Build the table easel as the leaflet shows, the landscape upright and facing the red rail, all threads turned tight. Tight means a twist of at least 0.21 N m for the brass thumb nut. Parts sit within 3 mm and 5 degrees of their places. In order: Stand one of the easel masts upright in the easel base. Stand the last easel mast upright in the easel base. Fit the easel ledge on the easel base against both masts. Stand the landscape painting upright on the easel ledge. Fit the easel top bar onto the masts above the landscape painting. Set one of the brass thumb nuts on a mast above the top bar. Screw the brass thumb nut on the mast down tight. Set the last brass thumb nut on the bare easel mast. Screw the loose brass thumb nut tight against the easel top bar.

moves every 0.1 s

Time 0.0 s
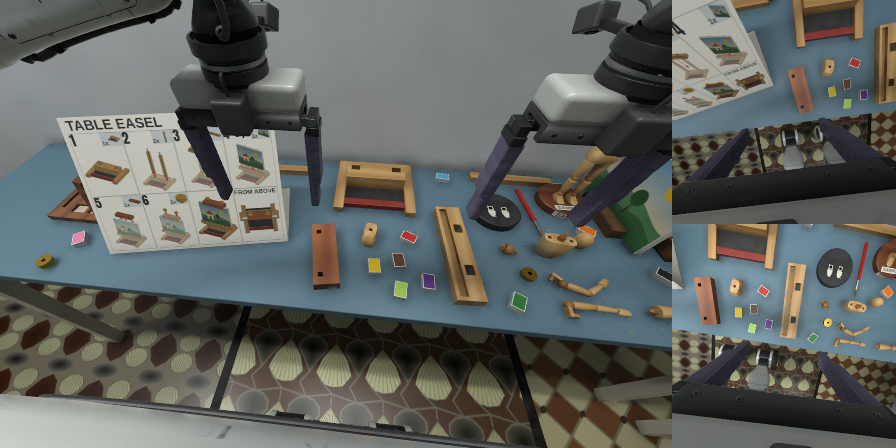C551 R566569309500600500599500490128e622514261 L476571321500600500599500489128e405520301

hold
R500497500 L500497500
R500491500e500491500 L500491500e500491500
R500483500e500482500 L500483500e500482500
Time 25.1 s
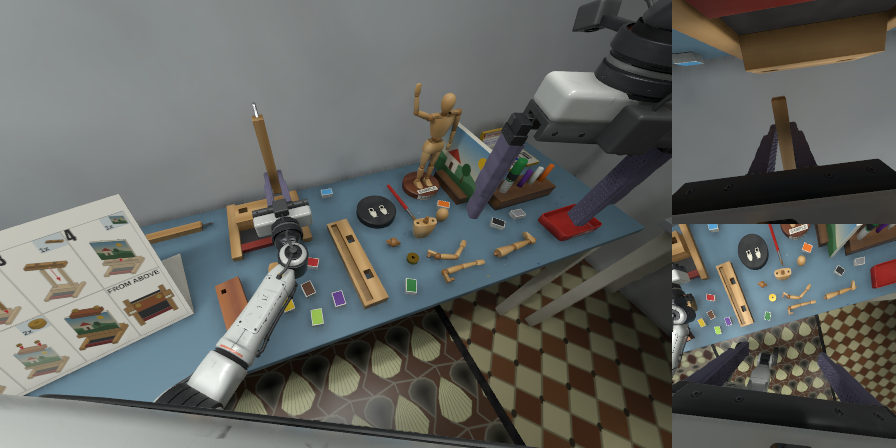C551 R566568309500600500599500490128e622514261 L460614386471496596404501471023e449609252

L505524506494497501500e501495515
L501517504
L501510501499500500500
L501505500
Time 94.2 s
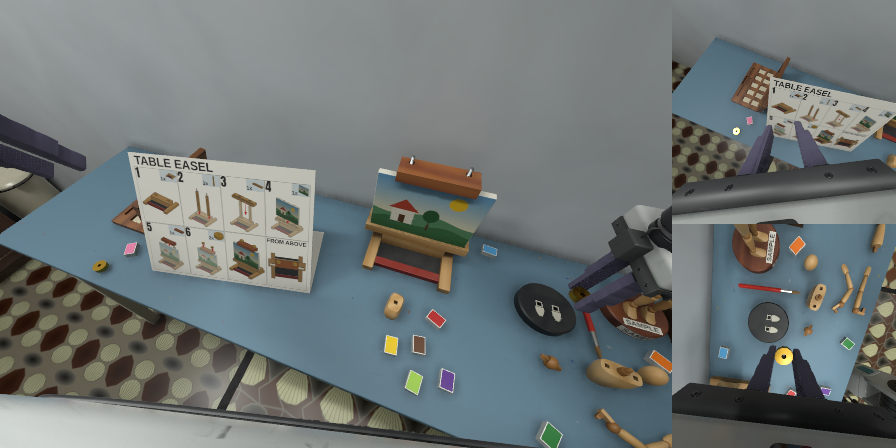C551 R610611300499600499472499404030e636536228 L397564331505588548598486516040e371562256

R485475543501482500500e493496543
R483476542500482500500e490494544
R481476542500482500500e486494543
R480476542501482500500e483493542
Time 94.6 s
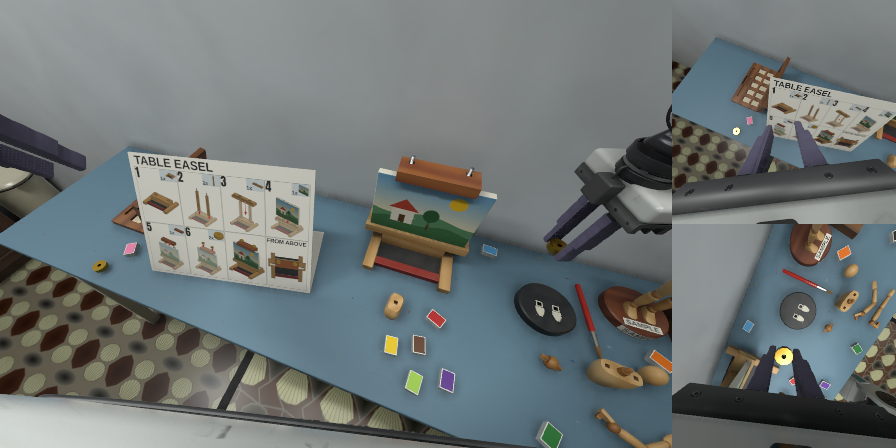C551 R603601316499600499496499400030e632534247 L397564331505588548598486516040e371562256

R480476541501482500500e480492542
R477476539501482500500e478492539
R474476536501482500500e475489538
R471475532501482500500
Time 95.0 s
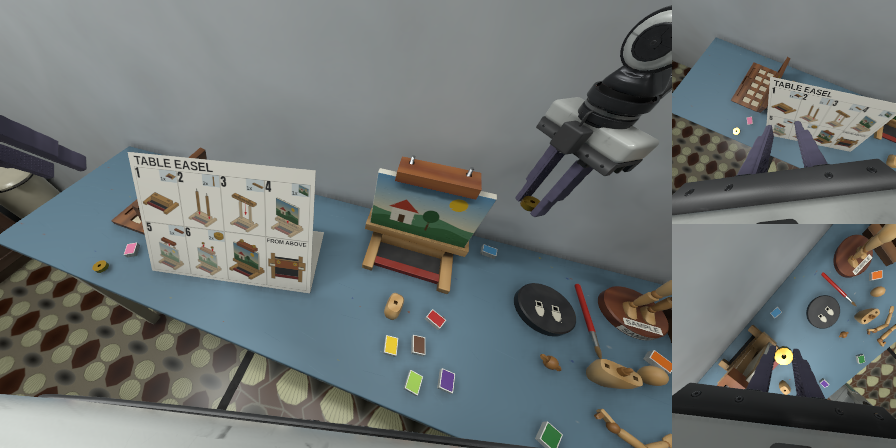C551 R591589336499600499528499404030e622530265 L397564331505588548598486516040e371562256

R468474529501482500500
R465474526500482500500
R465475525500482500500
R469481522501484500500
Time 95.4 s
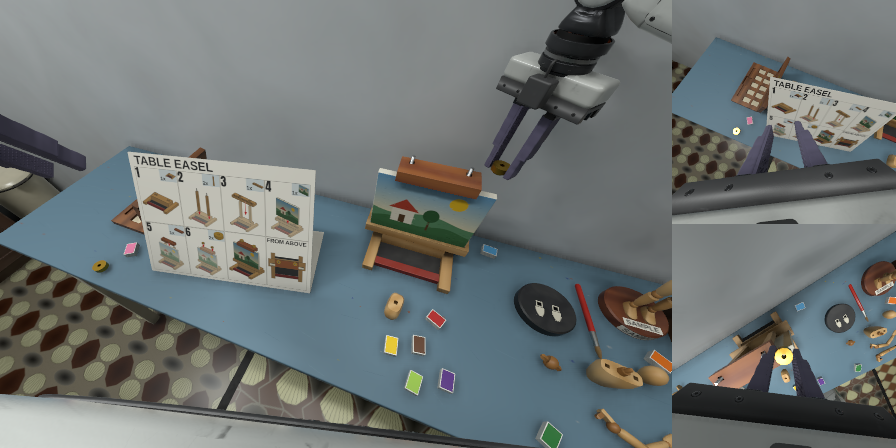C551 R576578347499600499553499415030e608525279 L397564331505588547598486516040e371562256

R474489518501487500500
R482497513501491500500
R489503507501495500500
R495507503
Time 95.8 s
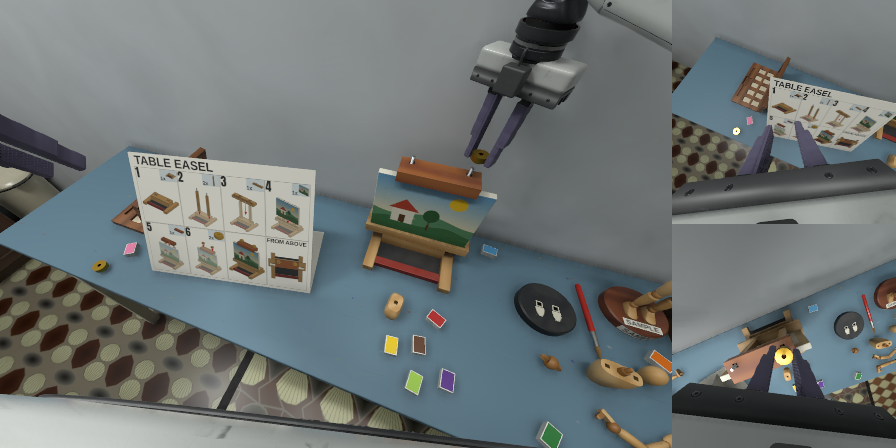C551 R569577352499600500563500422030e600524285 L397564331505588548598486516040e371562256

R499507501500499500500
hold
R500501500
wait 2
R500501500
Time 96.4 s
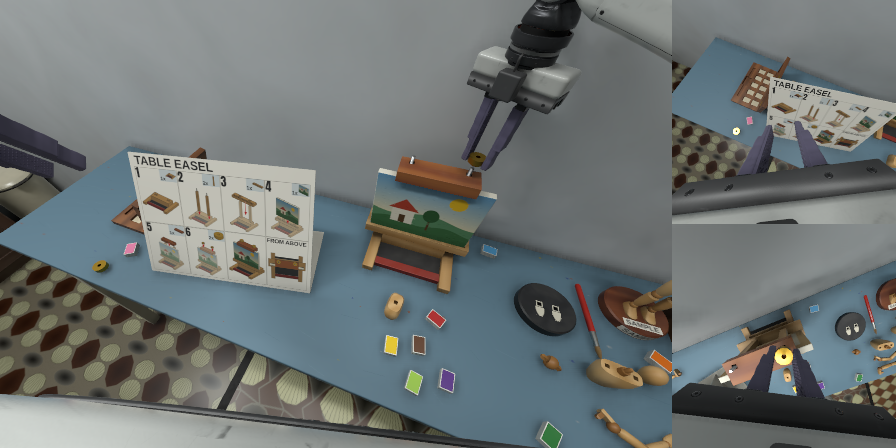C551 R569579352499600499563500423030e600525285 L397564331505588548598486516040e371562256

R500503500
R499504500
R499505500
R499506500e501500499
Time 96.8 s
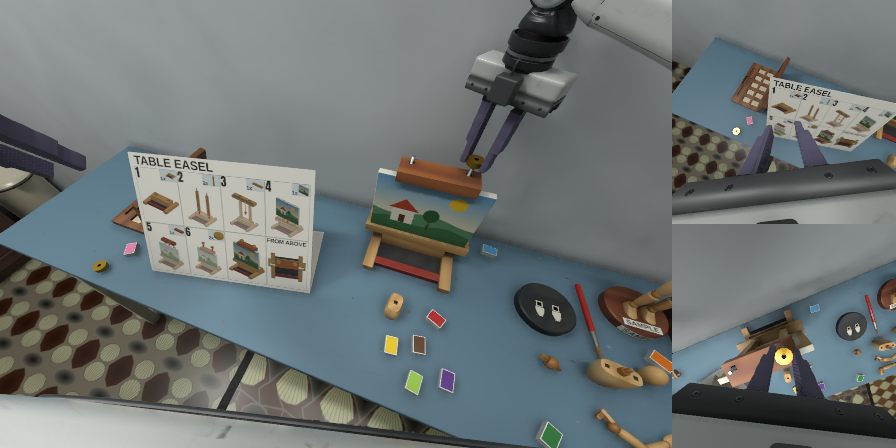C551 R568580352500600499563500422030e600526286 L397564331505588547598486516040e371562256

R500507500501500499500e502499499
R500507500
R500508499500500500500
R500507500
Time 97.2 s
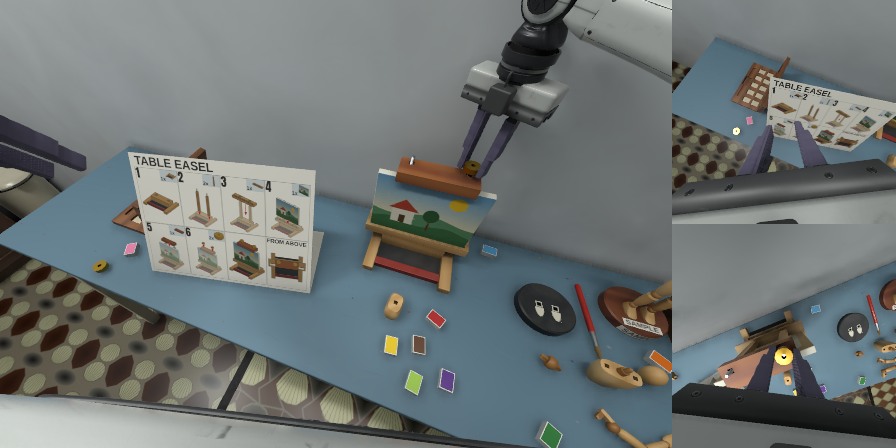C551 R568584352500600500563500423030e600526285 L397564331505588548598486516040e371562256

R500504500
R500503500
hold
hold
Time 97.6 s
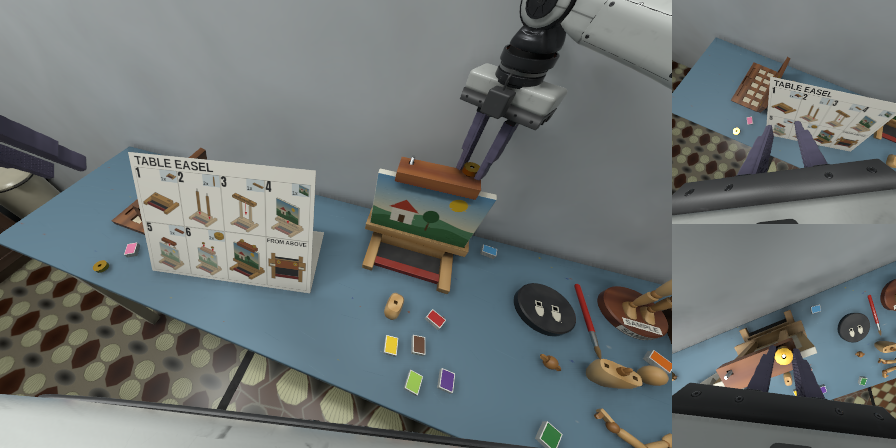C551 R568585353500600500563500423030e600527285 L397564331505588548598486516040e371562256

hold
R500503500500521500500
R500502500500542500500
R500502500500548500500e500499500
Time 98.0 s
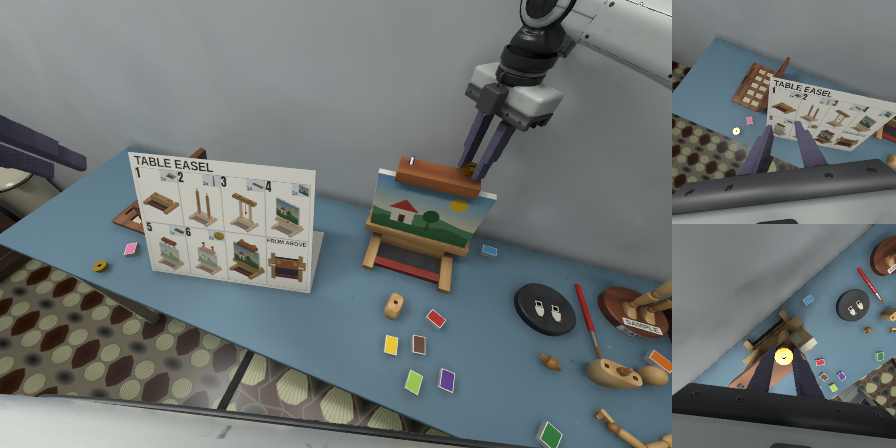C551 R568584353500600500528500404030e600527285 L397564331505588548598486516040e371562256

R500502500500549500500
R500502500500550500500
R500501500500550500500
R500501500500549500500e500498500
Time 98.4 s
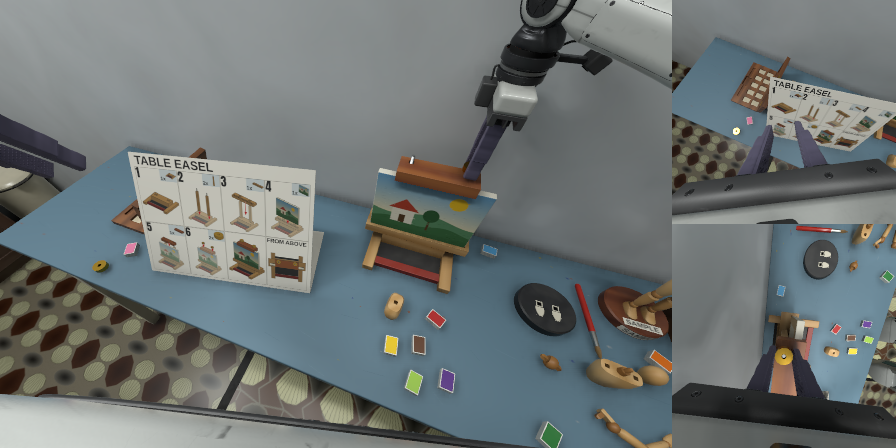C551 R568584352500600500455500411030e600527285 L397564331505588548598486516040e371562256

R500501500500545500500
R500501500500528500500
R500501500500510500500
hold
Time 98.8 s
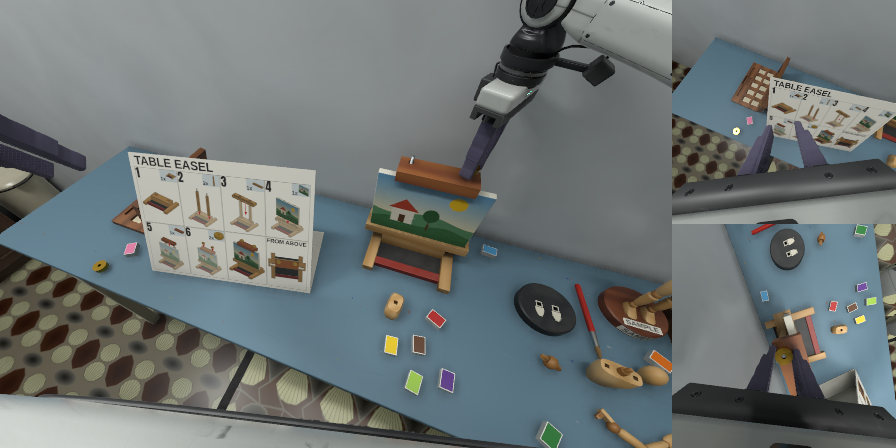C551 R568585352500600500427500432030e600526285 L397564331505588548598486516040e371562256

hold
R501501500500500500511
hold
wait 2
R500500500500496500500
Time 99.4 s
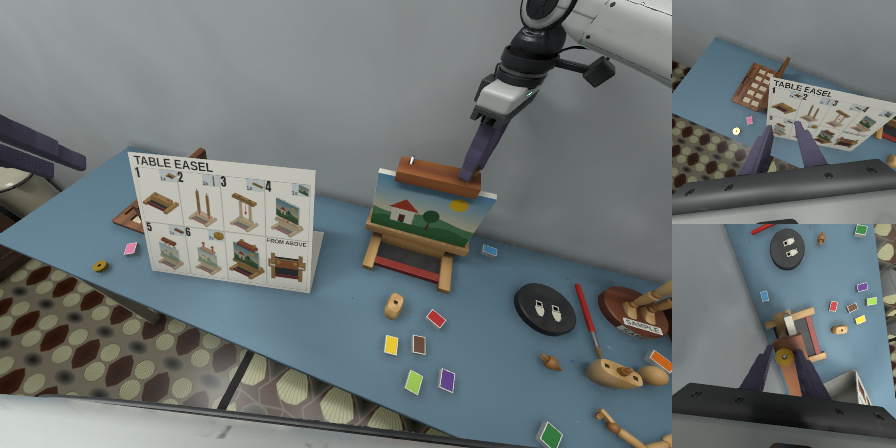C551 R568585352500600500427500432041e601526285 L397564331505588547598486516040e371562256

R499499500500478500500
R499499500500460500500
R500500500500452500500e500498500
R500500500500450500500
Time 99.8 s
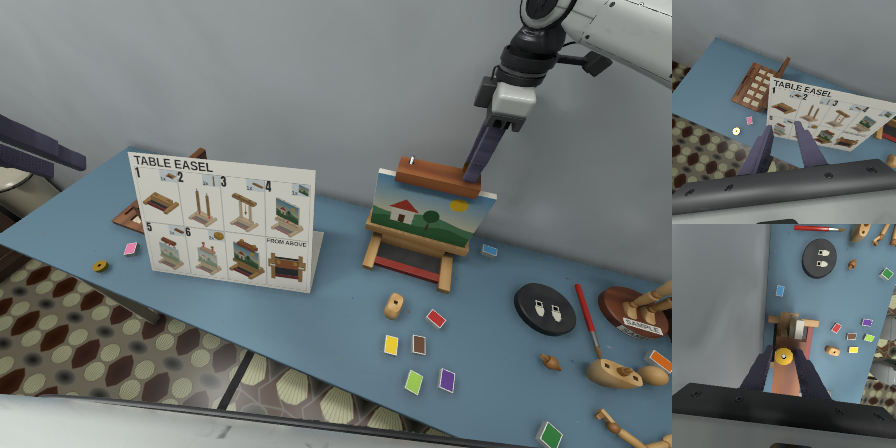C551 R568585352500600500470500405041e601526285 L397564331505588547598486516040e371562256

R500499500500450500500
R500500500499450500500
R500500501499450500500e499499499
R500500500500450500500
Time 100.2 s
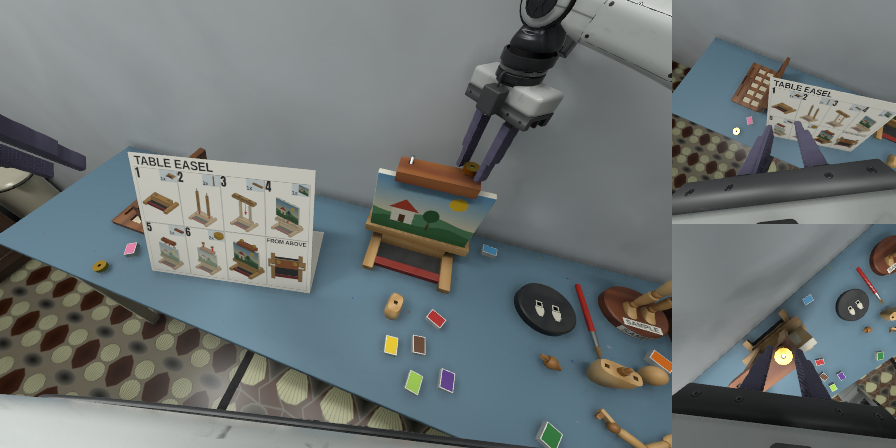C551 R568585352500600500545500411041e600527285 L397564331505588548598486516040e371562256

R500499500500450500500
R500500500500450500500
R500500500500450500500e501499499
R500500500500450500500
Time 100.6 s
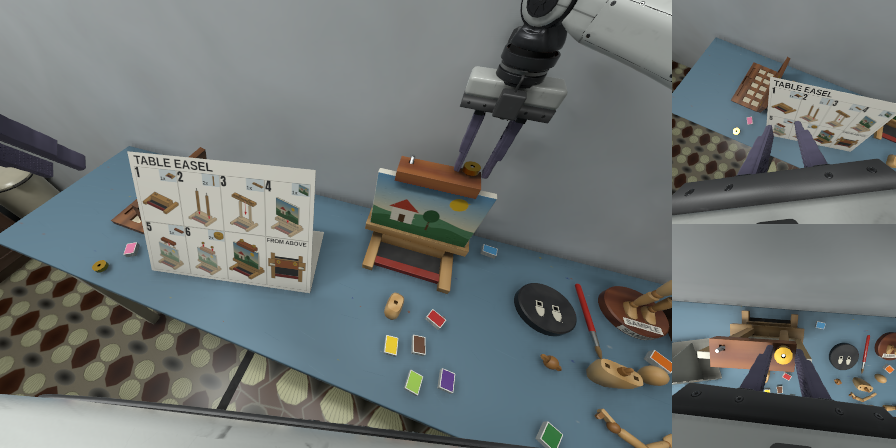C551 R568584352500600500594500467041e601527285 L397564331505588547598486516040e371562256

R500500500500450500500
R500500500500450500500
R500500500499450500500e498498501
R500500500500450500500
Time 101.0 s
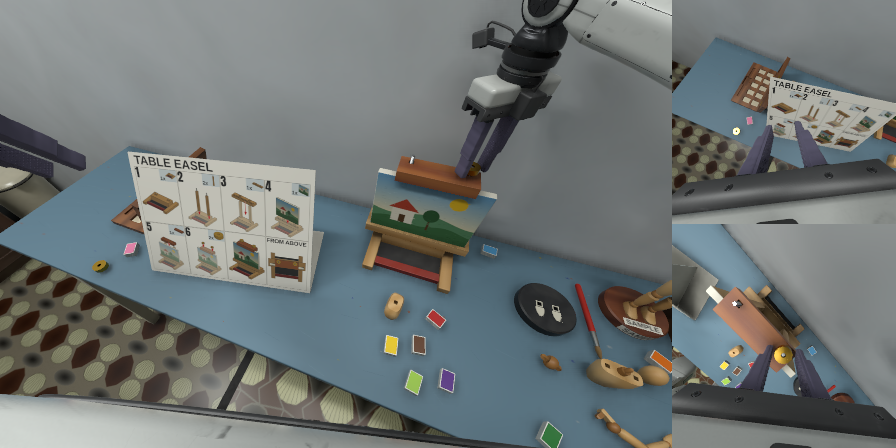C551 R568584352500600500591500542041e600527285 L397564331505588548598486516040e370562256

R500500500500450500500
R501500500500450500500
R500500500500450500500e500498500
R500500500500450500500
